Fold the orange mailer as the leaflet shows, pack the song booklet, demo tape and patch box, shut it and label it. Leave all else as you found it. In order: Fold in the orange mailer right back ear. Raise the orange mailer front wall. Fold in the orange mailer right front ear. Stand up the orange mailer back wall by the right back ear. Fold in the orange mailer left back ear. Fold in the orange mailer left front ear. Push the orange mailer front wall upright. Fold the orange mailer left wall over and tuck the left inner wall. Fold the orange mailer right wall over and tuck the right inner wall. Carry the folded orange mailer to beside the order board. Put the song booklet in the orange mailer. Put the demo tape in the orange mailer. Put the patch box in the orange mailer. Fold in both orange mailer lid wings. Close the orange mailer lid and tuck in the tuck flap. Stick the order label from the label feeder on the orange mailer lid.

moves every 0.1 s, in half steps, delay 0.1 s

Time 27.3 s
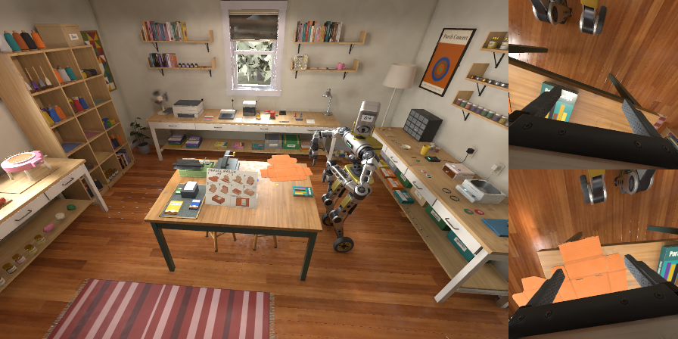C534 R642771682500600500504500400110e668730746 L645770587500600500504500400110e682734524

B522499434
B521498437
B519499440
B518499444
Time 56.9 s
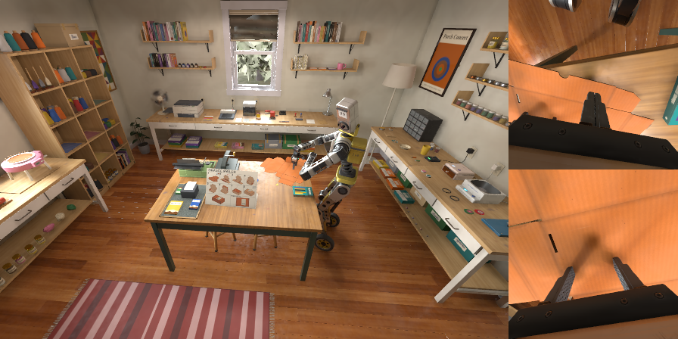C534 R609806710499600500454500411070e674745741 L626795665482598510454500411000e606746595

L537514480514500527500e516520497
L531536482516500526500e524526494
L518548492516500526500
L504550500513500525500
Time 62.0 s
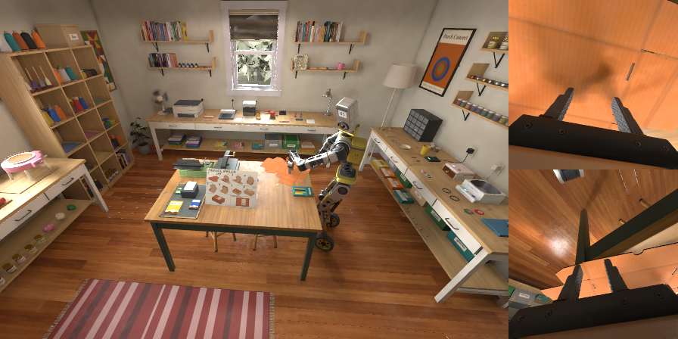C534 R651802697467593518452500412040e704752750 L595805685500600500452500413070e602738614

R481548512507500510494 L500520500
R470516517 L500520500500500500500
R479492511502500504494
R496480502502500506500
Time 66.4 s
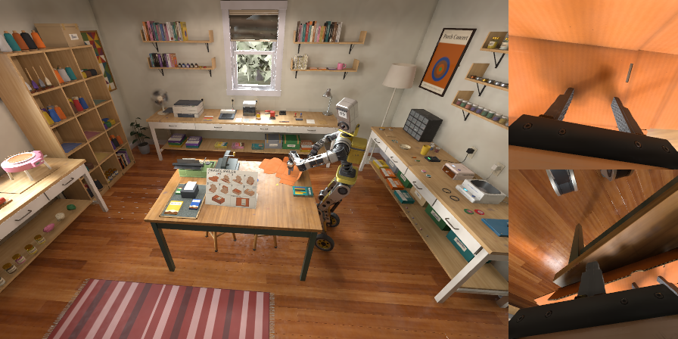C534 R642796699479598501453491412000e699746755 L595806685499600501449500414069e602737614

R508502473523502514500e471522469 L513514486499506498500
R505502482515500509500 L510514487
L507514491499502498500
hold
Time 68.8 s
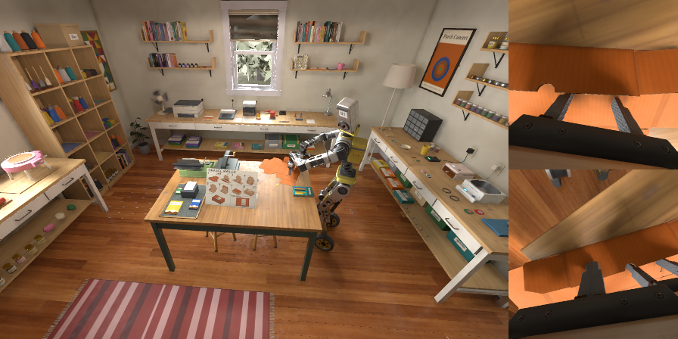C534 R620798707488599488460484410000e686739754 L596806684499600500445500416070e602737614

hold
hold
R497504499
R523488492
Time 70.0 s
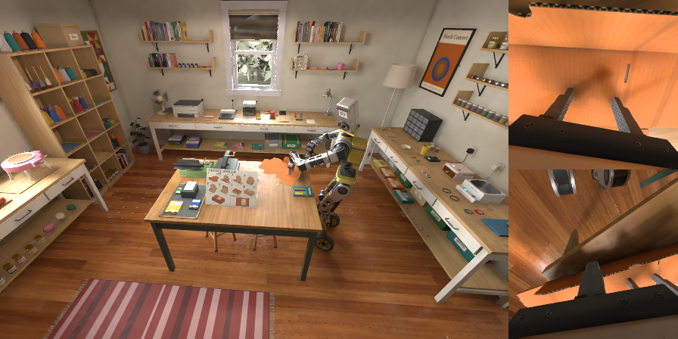C534 R635795702487598488460484410000e695740757 L596806684499600500445500416070e602737614

hold
hold
R523512518494498502500
R548522536488498503500
R558526549486500504500e589470536
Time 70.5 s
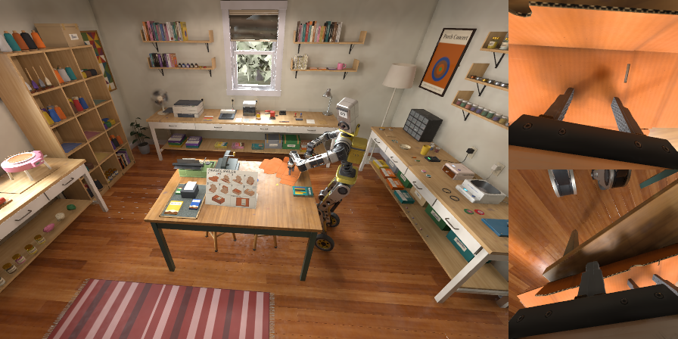C534 R637796703486598487461483410000e698740759 L596806684499600500445500416070e602737614

R552526554486500504500
R541524561486498504500
R529518562488498503500
R497508549492500501500
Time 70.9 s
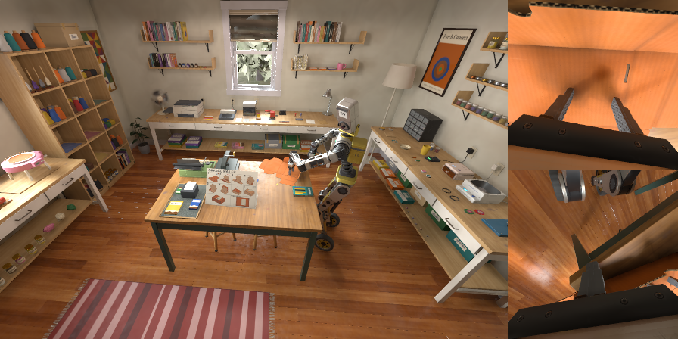C534 R649801714484596477462472412000e717733765 L596806684499600500445500416070e602738614

R465500535
R446492536
R444488542499500498500
R436486534
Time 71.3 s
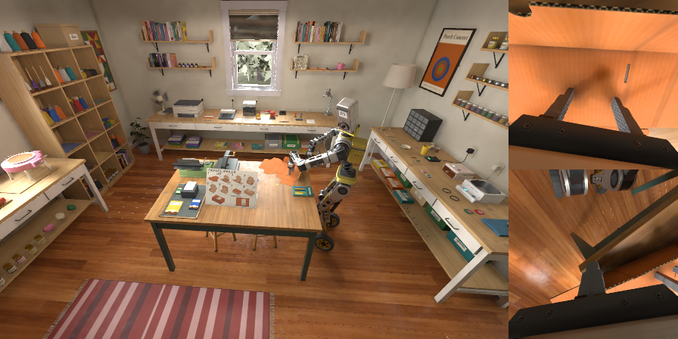C534 R644801724483595474462469413000e717731766 L596806684499600500445500416070e602738614

R430486519499498498500
R429490496497498497500
R430492478
R439498459497500499500
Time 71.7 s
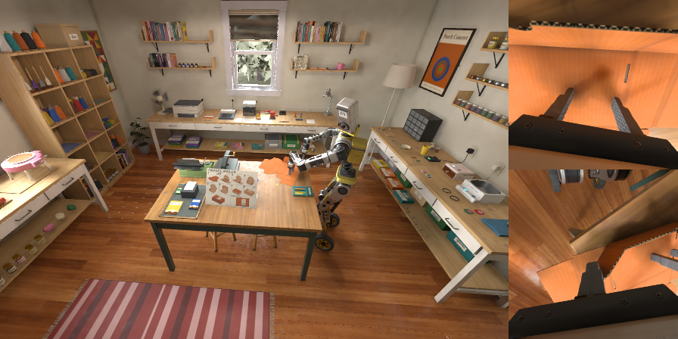C534 R630798727484595472463468413000e706733764 L596806684499600500445500416070e602738614

R451504447e443512479
R469510437497500499500
R484516433497500499500
R508524431
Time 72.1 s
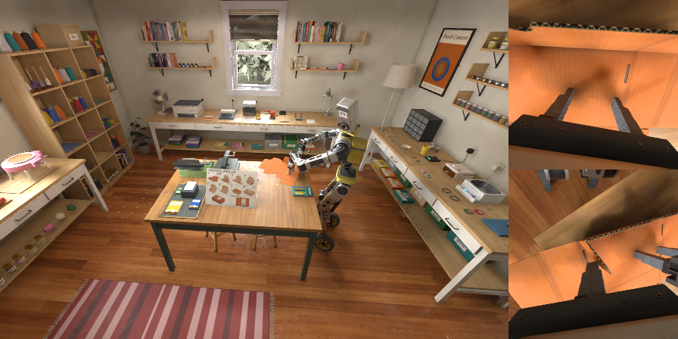C534 R620798716485594470463467413000e694736760 L596806684499600500445500416070e602737614

R522526440497498499500
R518518466
R506508489
hold
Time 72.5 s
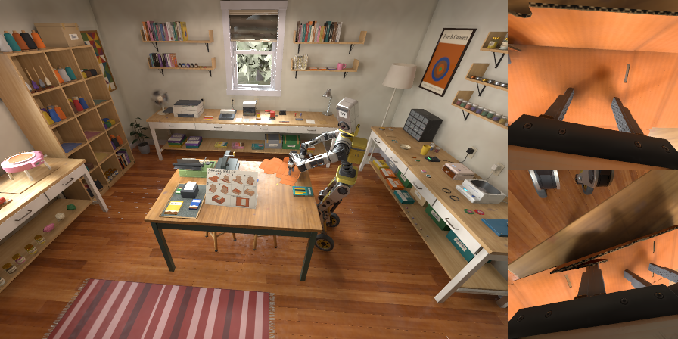C534 R623802704486594469463466413000e693740757 L596806684499600500445500416070e602738614

hold
hold
R496498506
R484482524
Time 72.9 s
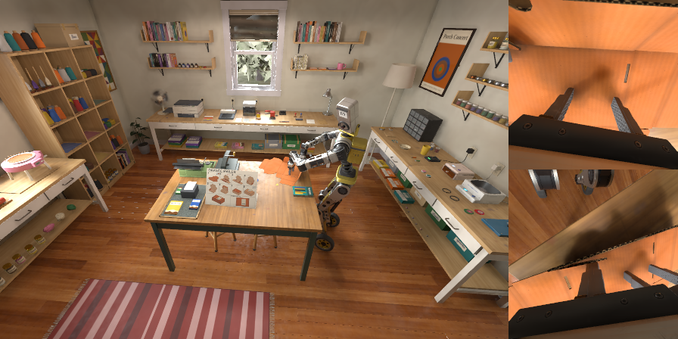C534 R623802704486594469463466413000e693740757 L596806684499600500445500416070e602738614

R471464543
R470450552
R476448551
R483448547
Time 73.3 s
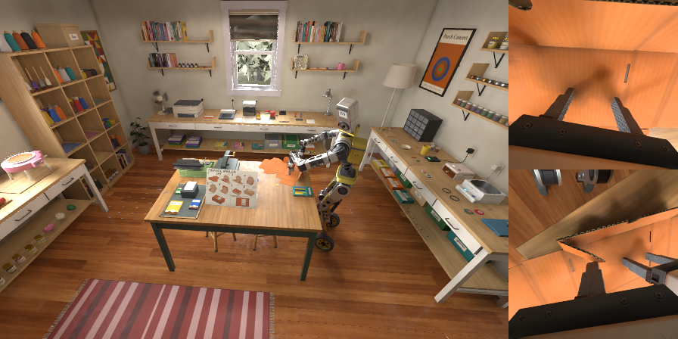C534 R619795711486594469463466413000e692736759 L596806684499600500445500416070e602738614

R489452540
R494468527
R497486514
R496496506
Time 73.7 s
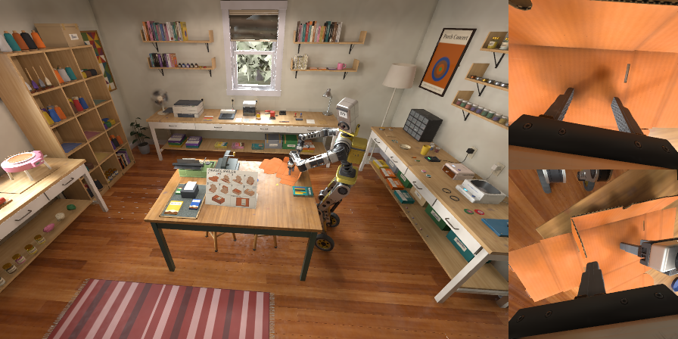C534 R617785720486594469464466413000e692731761 L596806684499600500445500416070e602738614

hold
hold
hold
hold
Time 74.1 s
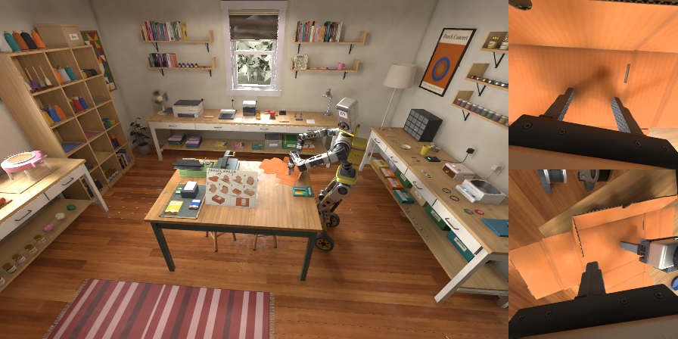C534 R617784720486594469463466413000e692731761 L596806684499600500445500416070e602738614

hold
hold
R496504502
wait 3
R464502518510502493536
R429504537523502488500
R413504542529500487500e402472459
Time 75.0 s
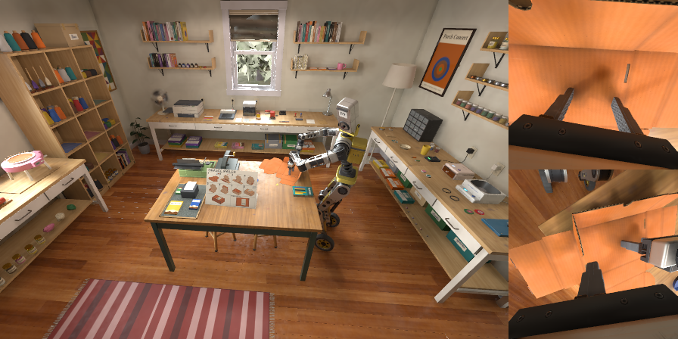C534 R614784722487595472462469413000e689731760 L596806684499600500445500416070e602738614

R416504543529500487500
R420502543528500488500
R431504536524500490500
R454504524517500493500
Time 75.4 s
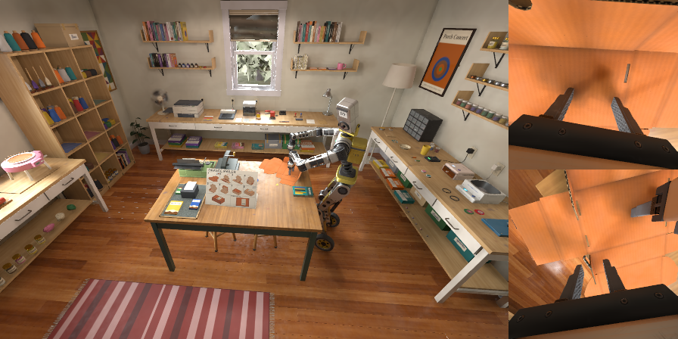C534 R596784730497600492461491409036e668725750 L596806684499600500445500417070e602737614

R475504513
R488504507504500500500
hold
R495502504
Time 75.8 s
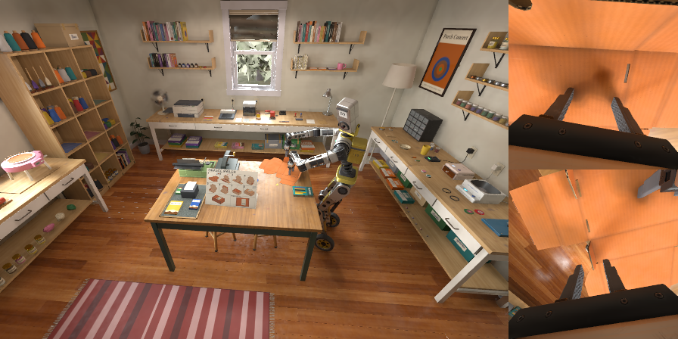C534 R590785733500600500460499408036e661723743 L596806684499600500445500417070e602737614

R497502503
hold
hold
R493530503
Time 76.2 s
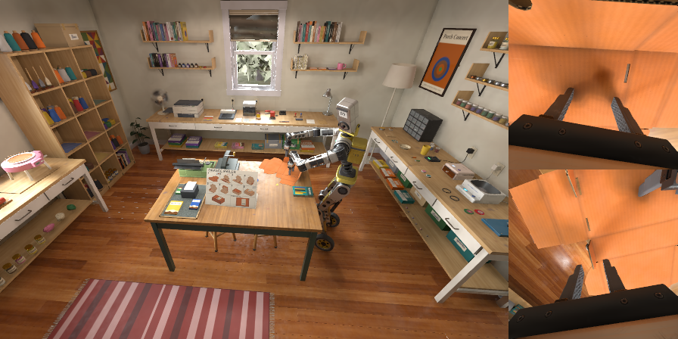C534 R590784733499600500460500408036e661723743 L596806684499600500445500417070e602737614

R485558504
R482570503
R485562504
R491538504
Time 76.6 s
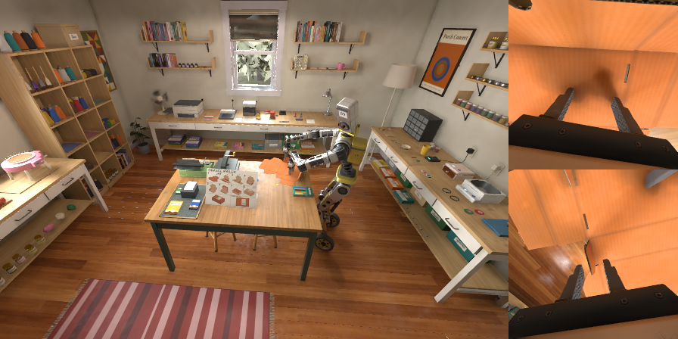C534 R588794734500600500460500408036e658726738 L596806684499600500445500417070e602737614

hold
R496504502
R499504503499500498464
hold
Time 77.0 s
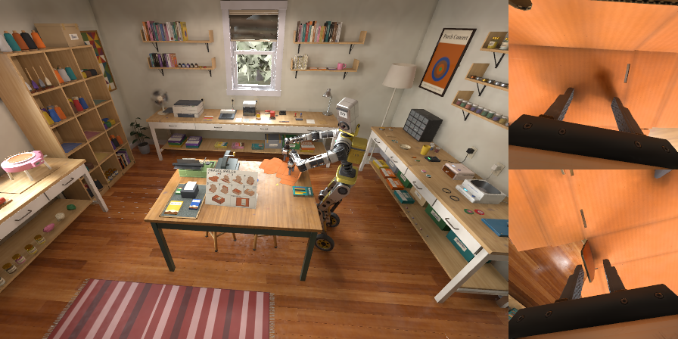C534 R587798734499600500460500408036e657728735 L596806684499600500445500417070e602737614

R496502502500500500500
hold
hold
hold
R503494497500500500506
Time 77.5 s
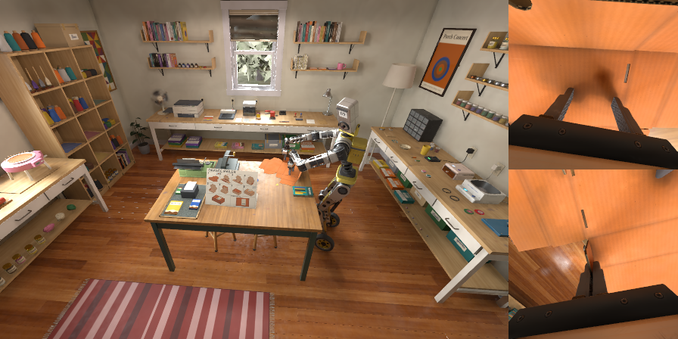C534 R587798734500600500461500408002e657728734 L596806684499600500445500417070e602737614

R510488493
R518482490
R519482489497500497506
R511488491
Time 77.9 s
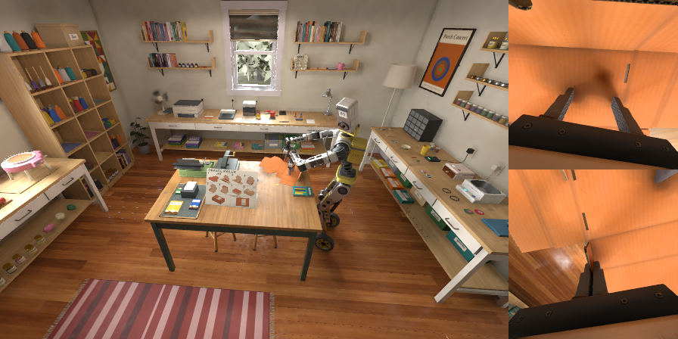C534 R589797734499600501460501408002e660728739 L596806684500600500445500417070e602737614

R504494494
hold
hold
R515490489497498499504
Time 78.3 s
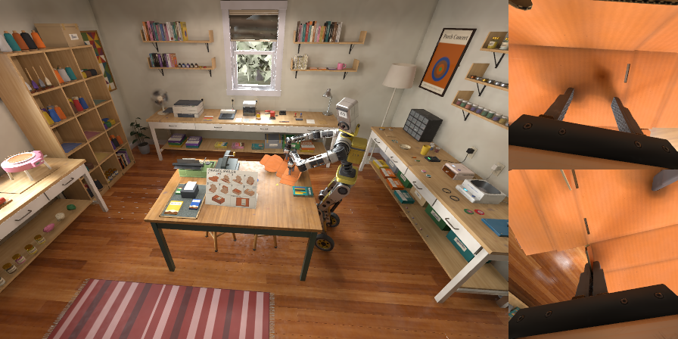C534 R591796733499600501460501408003e661728740 L597806684500600500444500417070e602737614

R530486483e525494533
R539488479497500499500
R539492474498498501500
R539502474500496504500
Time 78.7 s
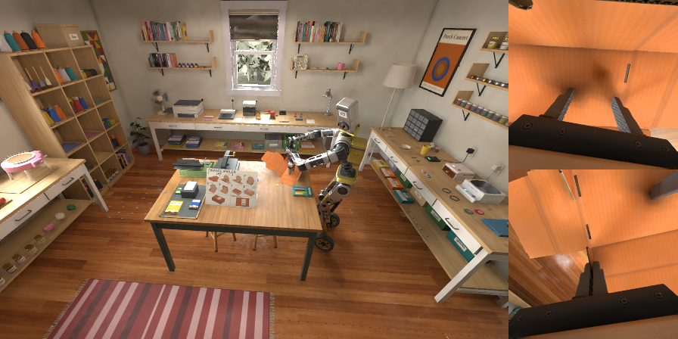C534 R595794732497600502459501409003e666728746 L597806685500600501443500417070e602737614

R539508474501496508500
R537514475504496514500
R534520477508496518500
R530526478509496522500
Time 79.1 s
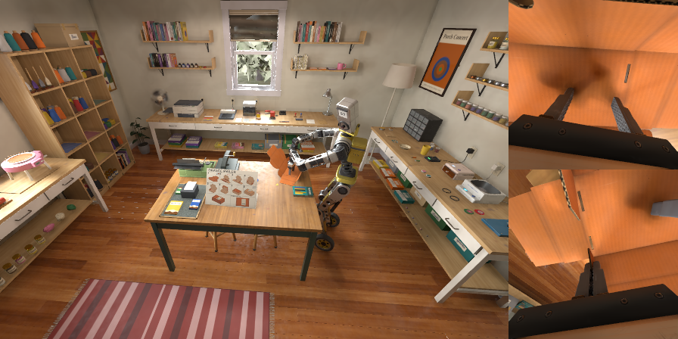C534 R602794729487599506459500409003e675730753 L597806685500600500443500418070e602737614

R526530480509494522500
R519526483503494512500
hold
hold
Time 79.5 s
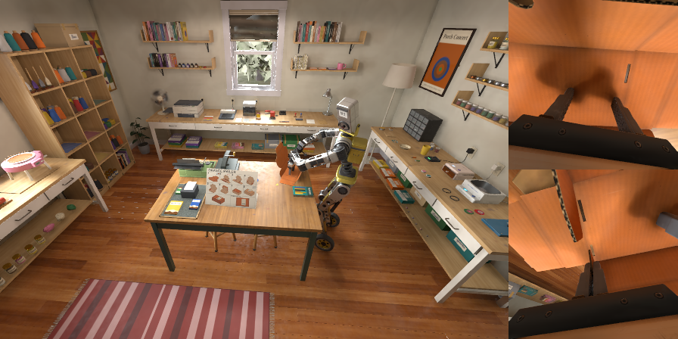C534 R607796727470594514459500409003e683733757 L597806685499600501443500418070e602737614

R503516492498496494500
hold
R503516492498496496500
R508518494502496504500
R515524494506496513500
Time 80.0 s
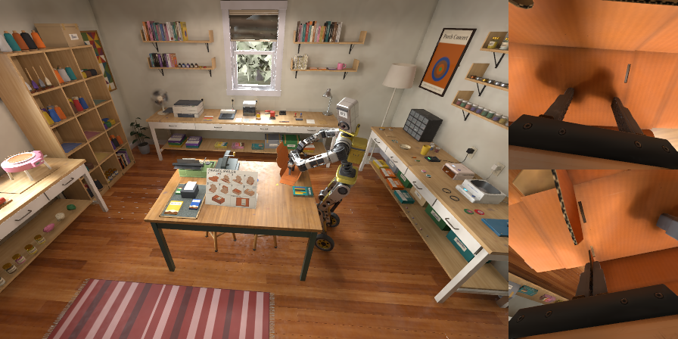C534 R607796727470594514459501409002e684733757 L597806685499600501443500418070e602737614

R518530492508498518500
R520536491507498517500
R516538491503498507500
R508536494 L496522495500496500494
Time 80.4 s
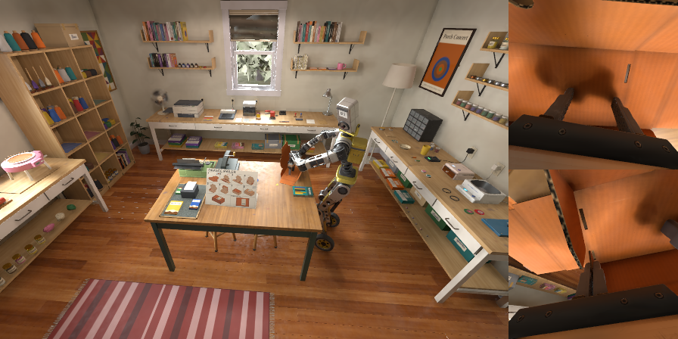C534 R609799726455587520460500409003e690736758 L597806685499600501443500417070e602737614

R503528497 L496498495
Re493498499 L497468497501496502500
L499434507507494512494
L500418515511492521500
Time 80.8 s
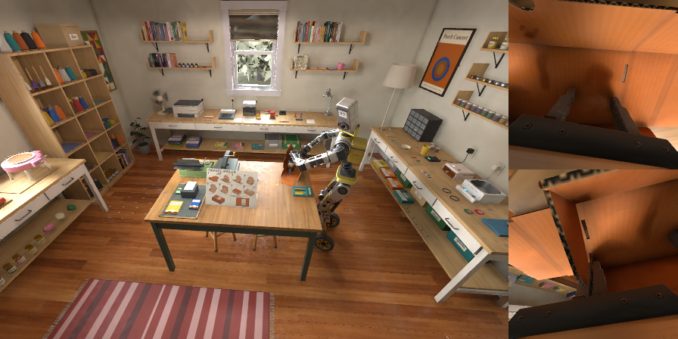C534 R610801725454587520460500408003e691737758 L596803684499600501445500417064e601736613

L498416520516490526494
L498418520516490526500
L496418521514490527494e487468506
L496420526513490525500e489468516
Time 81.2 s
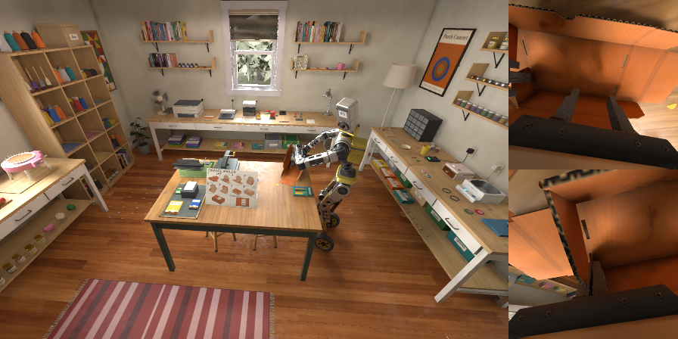C534 R610801725454587520460500408002e690737758 L597785688481598510450499413052e598731611

L493424534515490524494e493470525
L485428541515492524500e496470532
L477434549510494518494
L468444553504496509500
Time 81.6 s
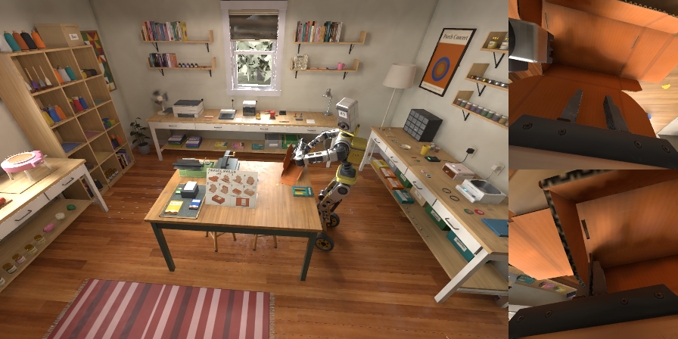C534 R610801725454587520460500408002e690737758 L595768695461590519457500410040e596724615

L451464554502500504494
L436484549
L430500539500500500494
L435508532
